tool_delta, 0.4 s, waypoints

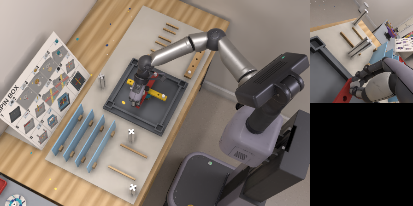R 19 1505 683, 3 100 -2, -45 0 -90, 7, tips 12 28 105, 21 47 106, 5 48 105, -8 36 49. Base. Camera 1608, 6 91 41, 100 -6 0

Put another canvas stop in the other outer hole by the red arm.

R501500502500500500493t502508498i498495498m501499500r500500500 B500500500
